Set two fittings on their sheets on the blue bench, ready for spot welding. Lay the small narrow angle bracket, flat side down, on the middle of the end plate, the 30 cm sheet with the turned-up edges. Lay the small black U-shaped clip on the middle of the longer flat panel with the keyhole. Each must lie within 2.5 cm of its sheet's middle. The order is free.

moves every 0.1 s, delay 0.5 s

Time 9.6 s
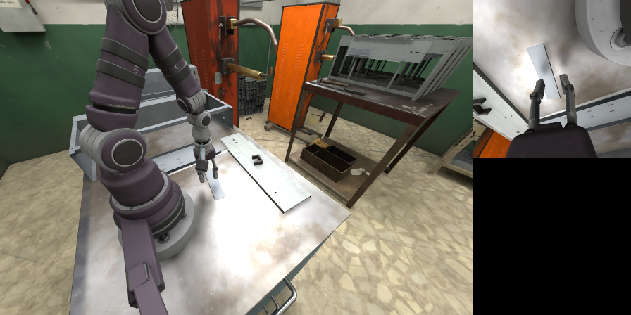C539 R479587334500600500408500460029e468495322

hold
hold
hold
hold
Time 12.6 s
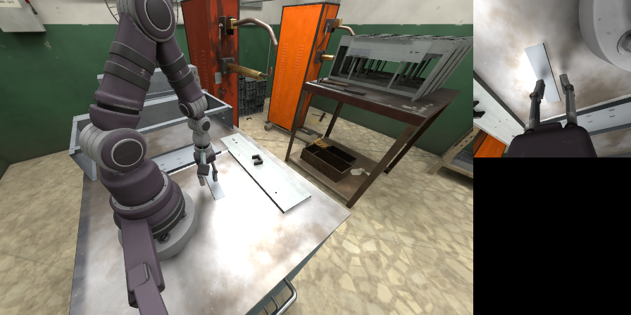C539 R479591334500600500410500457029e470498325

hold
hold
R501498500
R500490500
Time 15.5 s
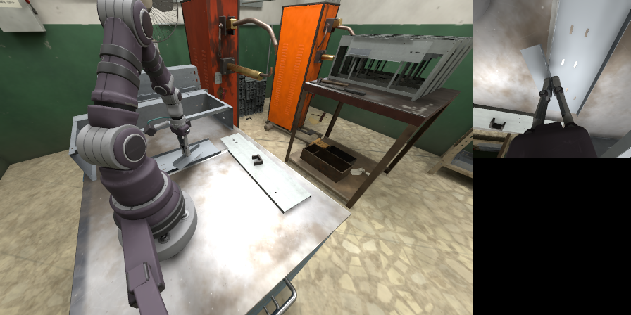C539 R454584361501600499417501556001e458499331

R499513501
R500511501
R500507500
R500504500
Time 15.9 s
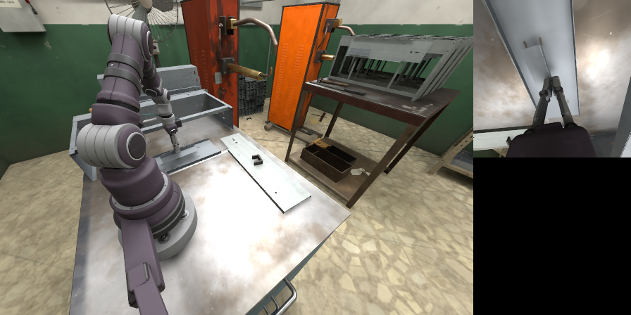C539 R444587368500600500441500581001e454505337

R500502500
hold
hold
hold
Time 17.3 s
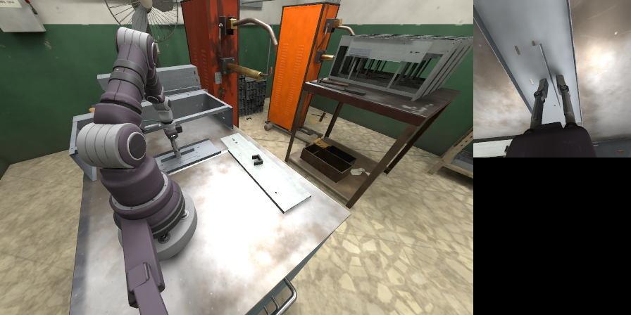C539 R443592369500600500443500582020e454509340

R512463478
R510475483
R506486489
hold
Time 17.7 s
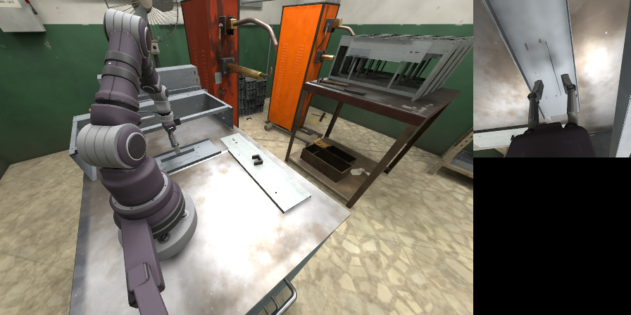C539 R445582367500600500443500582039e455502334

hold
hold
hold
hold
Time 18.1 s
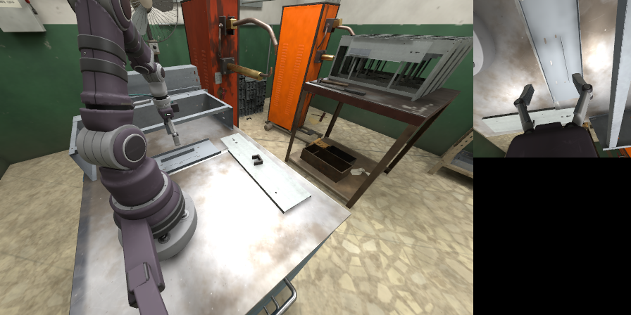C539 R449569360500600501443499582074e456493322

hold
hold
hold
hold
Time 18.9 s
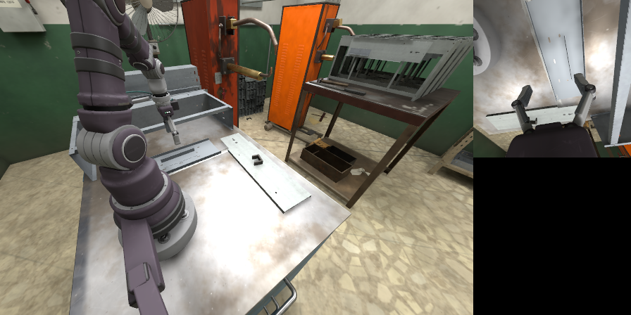C539 R449567358500600500443500582075e456492320

hold
hold
hold
hold
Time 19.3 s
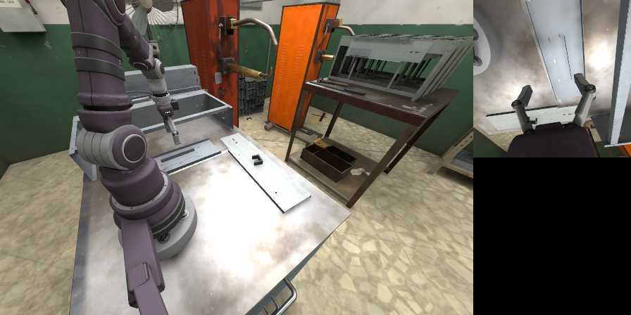C539 R449567358500600500443500582075e456492320

done
